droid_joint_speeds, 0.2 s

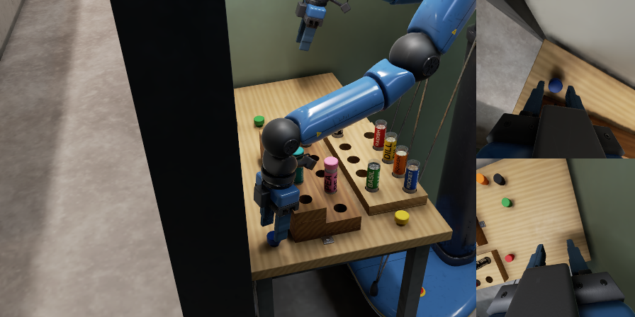R joints 9 -23 136 0 -96 0, 342 -255 174, 29 -4 -96, -15 -99 0, 44. L joints 14 30 53 0 -76 2, 613 344 51, 11 3 -99, 26 -96 0, 44. Torso joints 843. Base. Camera 808 1117 832, -14 -79 -60, -97 23 -8

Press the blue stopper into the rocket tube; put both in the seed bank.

[0.00, 0.00, 0.00, 0.00, 0.00, 0.00, 0.53, 0.00, 0.01, -0.02, 0.00, 0.02, 0.00, 0.53, 0.000, 0.000, 0.000, 0.00]
